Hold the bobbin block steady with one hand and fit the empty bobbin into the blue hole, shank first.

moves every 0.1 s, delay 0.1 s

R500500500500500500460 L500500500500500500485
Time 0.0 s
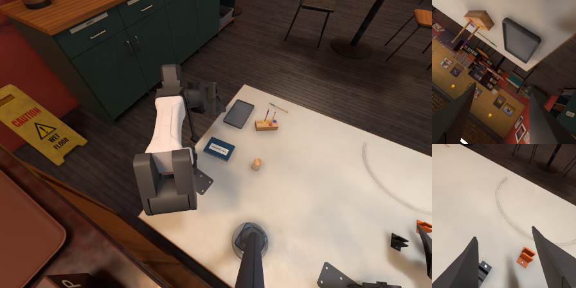C557 R635622273512547587588455512075 L499621374573543553432542560075

R495499506501497496460 L505503501501504502500
R488498515502493490460 L514507504502510506500
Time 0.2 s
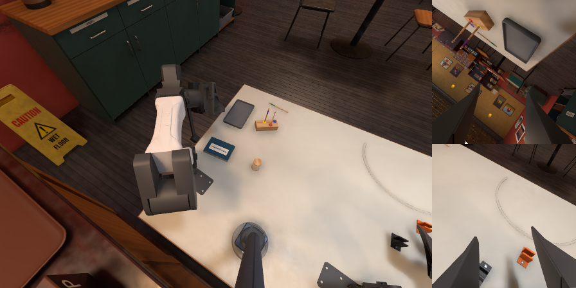C557 R635622273512547587588455512062 L499621374573543553432542560060

R477497529505487479463 L528514507505519511500
R469496543508481468500 L540519512510527517500
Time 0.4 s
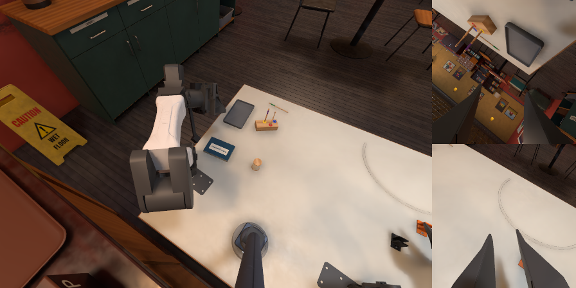C557 R633622275510547588586452516022 L501623373576545548435542563060

R464494553511476459500 L548524515515532521500
R463491559513474453500 L552527518519534522500
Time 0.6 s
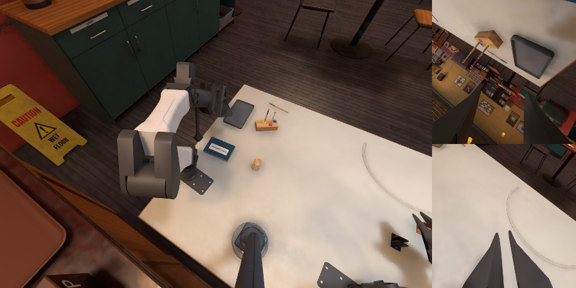C557 R625623281505544590577441524014 L508626372579550535443538573060

R464487562516473449500 L553529519521534521500
R466486564517474447500 L552529517521533519500
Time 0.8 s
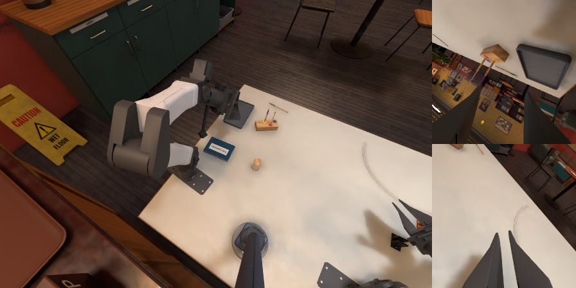C557 R617624290497539592560427533014 L517630372580556523455529585060

R467487565518475446500 L549527515520530517500
R467488567519476445500 L543524511518526514500
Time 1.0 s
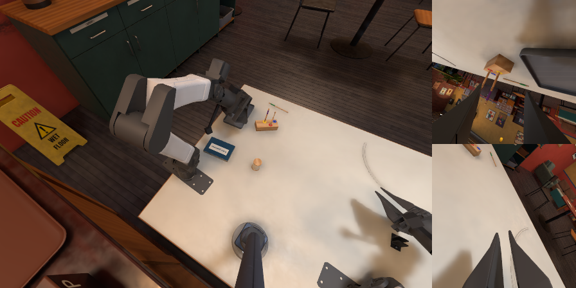C557 R609624298489534593537414536014 L525635373578562513469520593060

R467491567520476445500 L534519509516520511500
R466494569521476445500 L525515508513515508500
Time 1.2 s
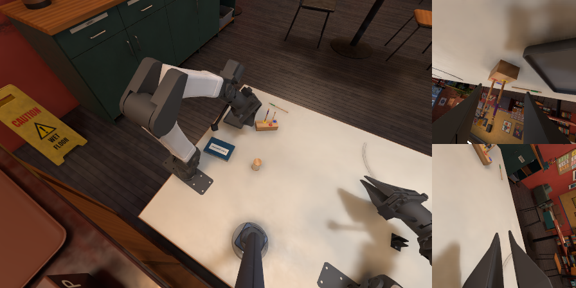C557 R602623308481531593513407533014 L532639374575566507481512597060

R465498568521475445500 L518511507510511506500
R462502567520474445500 L513507507508508504500
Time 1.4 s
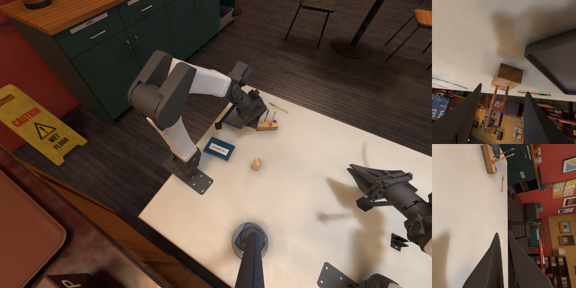C557 R595623317474528593487404525014 L536641374572569504488507599060

R461506565519474446500
R460511563518474446500 L504501506
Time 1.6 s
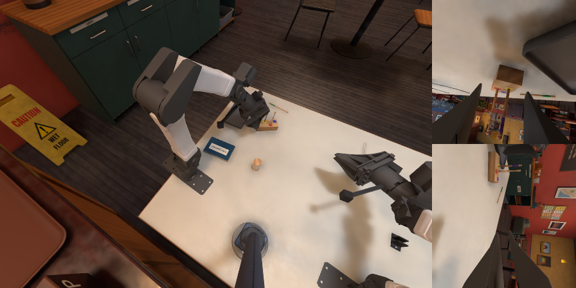C557 R588623327467526591462408513014 L538643374571570503492504600060

R460517561516474447500
R460523559514473448500
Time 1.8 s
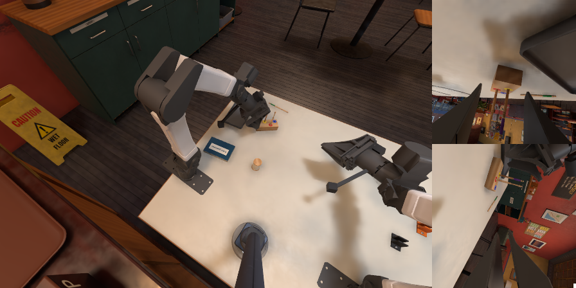C557 R581623337461526588441419497014 L538643374571571503493503600060

R460527557512473448500
R460530555511473448500
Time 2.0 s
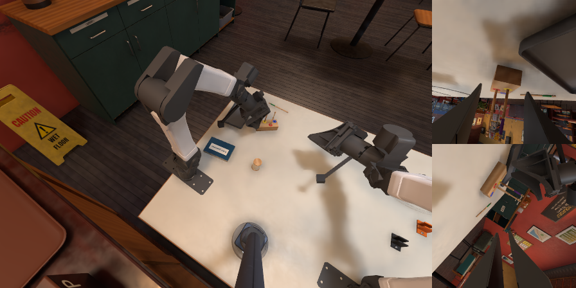C557 R574624347455528585426436482014 L538643374571571503494502600060

R463532549509474450500
R468532543508477454500
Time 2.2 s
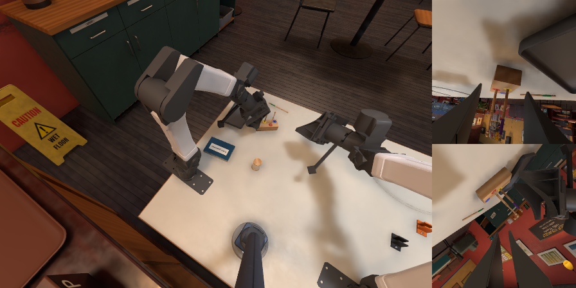C557 R566626356451533581417456467014 L538643375571571503494502600060

R477531533505481461500
R484528524503485468500
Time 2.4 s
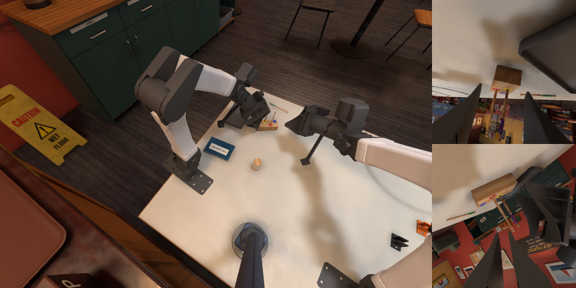C557 R560629364449538577414475455014 L538643375571571503494502600060

R491523515501489475500
R495518509500492482500
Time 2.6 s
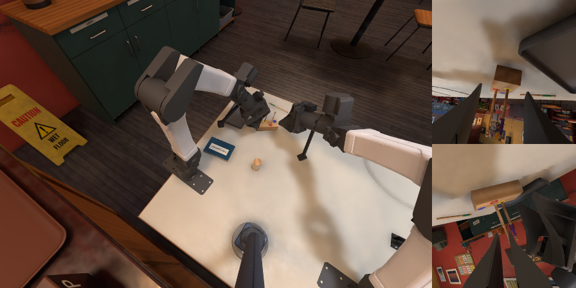C557 R557632368449543575415489449014 L538643375571571503494502600060

R499513504
R502510501499497492500
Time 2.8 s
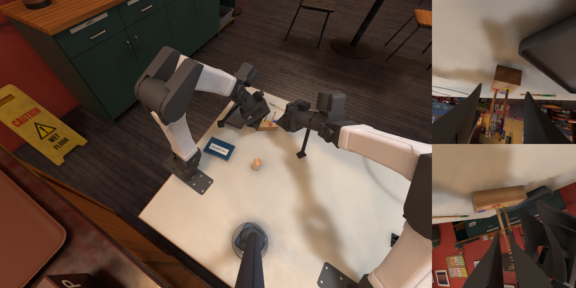C557 R555633370450547573416496445014 L538643375571571503494502600060

R503507499499499495500
hold
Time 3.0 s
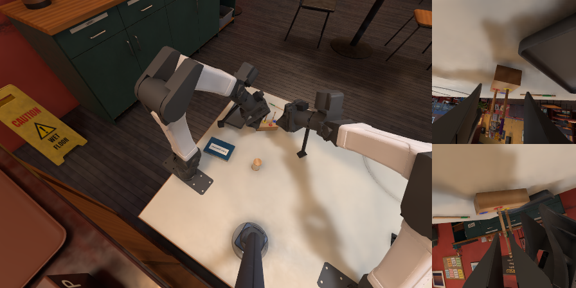C557 R555634370450548572417499444014 L538643375571571503494502600060

R502505499 L501499503502500500495
R500504502501500497500 L504501503503502500500
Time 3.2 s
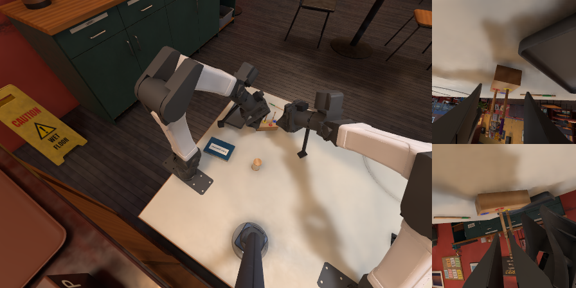C557 R555635370451549572417499444014 L538643375571571503494502600059

R498503508503499496500 L507504503504504499500
R495505514505498494500 L510509504505505498500
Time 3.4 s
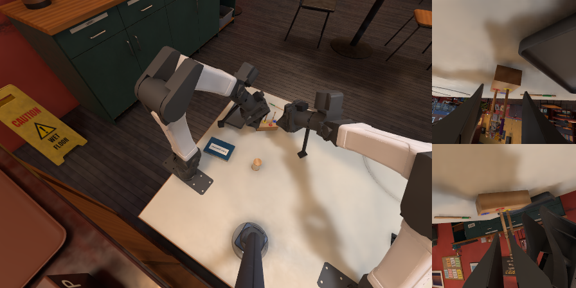C557 R555635370451549572417500444014 L538643374571571503494502600055

R492506520507497493500 L511513507505504499500
R491507521507497493500 L510515507
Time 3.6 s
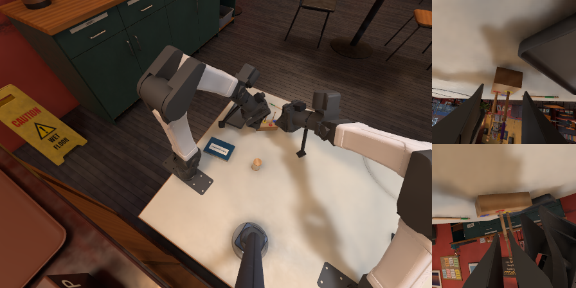C557 R554636372451549572418502443014 L539645374571571502496501600055

R492507519 L510513507504501499494
R494505515504500497500 L508511506
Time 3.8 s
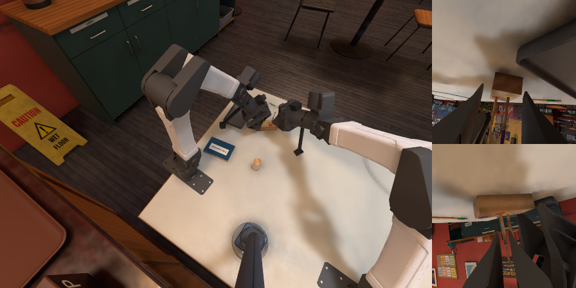C557 R552637374451549572419506441014 L540647375570571501498500600055

R496502512 L507507506
R498501508 L505504505
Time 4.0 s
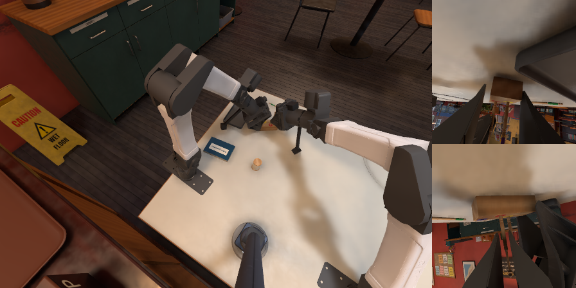C557 R551638376451549573420508441014 L541649375571571501498500600049

L504502505502499499500
R500499505
